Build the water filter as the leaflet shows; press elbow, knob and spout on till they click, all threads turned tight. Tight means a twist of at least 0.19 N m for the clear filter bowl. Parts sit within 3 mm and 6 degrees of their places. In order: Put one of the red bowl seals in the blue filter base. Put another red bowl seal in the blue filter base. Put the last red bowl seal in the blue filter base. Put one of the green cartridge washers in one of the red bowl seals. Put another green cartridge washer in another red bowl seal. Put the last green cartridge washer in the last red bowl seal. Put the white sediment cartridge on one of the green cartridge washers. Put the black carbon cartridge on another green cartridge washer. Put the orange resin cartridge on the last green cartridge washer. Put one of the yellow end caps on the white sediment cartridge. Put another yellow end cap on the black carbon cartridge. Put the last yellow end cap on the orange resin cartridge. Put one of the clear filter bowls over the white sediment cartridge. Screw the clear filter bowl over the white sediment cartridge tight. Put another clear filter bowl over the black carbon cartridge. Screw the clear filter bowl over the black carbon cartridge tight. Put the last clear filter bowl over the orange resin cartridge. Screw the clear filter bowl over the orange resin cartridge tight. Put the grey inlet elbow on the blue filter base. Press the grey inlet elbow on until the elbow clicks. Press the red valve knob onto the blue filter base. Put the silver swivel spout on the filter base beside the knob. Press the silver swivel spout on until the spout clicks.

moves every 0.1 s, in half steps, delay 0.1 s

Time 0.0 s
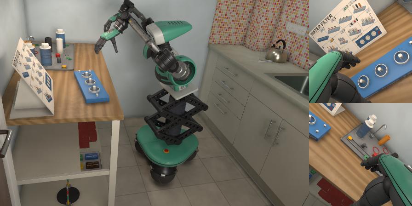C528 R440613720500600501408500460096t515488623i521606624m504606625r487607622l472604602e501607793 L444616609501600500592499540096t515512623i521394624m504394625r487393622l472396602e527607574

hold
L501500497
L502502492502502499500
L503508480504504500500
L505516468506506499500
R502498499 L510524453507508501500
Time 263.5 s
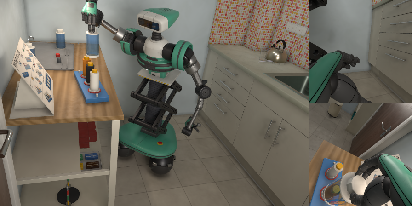C528 R423586608500600500506500400035t516520624i524571625m505571625r490543556l478542551e409588700 L620775688565555552526548417096t515512623i521394624m504394625r487393622l472396602e609685661

B539539499
B535534499
B529529498
B522522499
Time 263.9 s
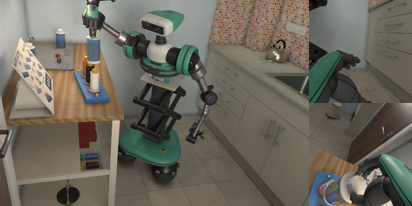C528 R429586587500600500506500400035t515520624i524571625m507571625r490543556l478542551e415588679 L626775667566555552526549417096t515512623i521394624m504394625r487393622l472396602e615685639

B514514500
hold
hold
hold
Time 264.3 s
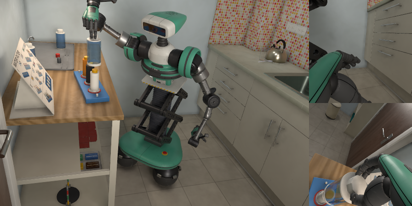C528 R430586580500600500506500400035t515520624i524571625m507571625r490543556l478542551e417588670 L628775660566554552526549417096t515512623i521394624m504394625r487393622l472396602e617685630

hold
hold
hold
hold
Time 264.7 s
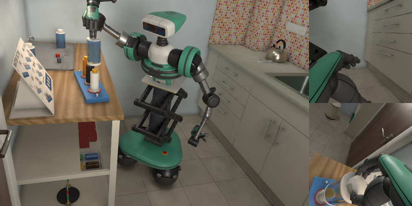C528 R430586581500600500506500400035t515520624i524571625m507571625r490543556l478542551e417588670 L628775660566555552526549416096t515512623i521394624m504394625r487393622l472396602e617685630

hold
R508522502
R514542501500498500500
R510538501
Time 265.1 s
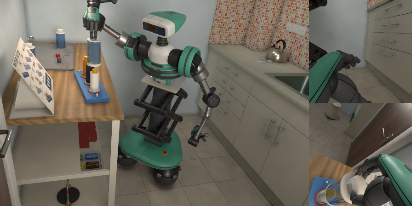C528 R431587581500600500506500400035t515520624i524571625m507571625r490543556l478542551e417588671 L628775660566555552526548416096t515512623i521394624m504394625r487393622l472396602e617685630

Rt502521495i498490498
R501500502
R503498501
hold
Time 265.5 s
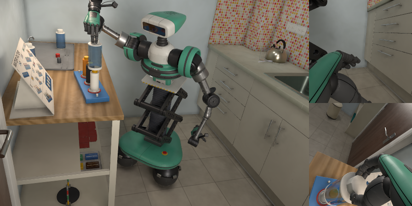C528 R432592581500600500507500400036t516520624i524571625m507571625r490543556l478542551e415591672 L628775660566555552526548416096t515512623i521394624m504394625r487393622l472396602e617685630

hold
R499514498
R501534497
R501556497
R500568500e483526523
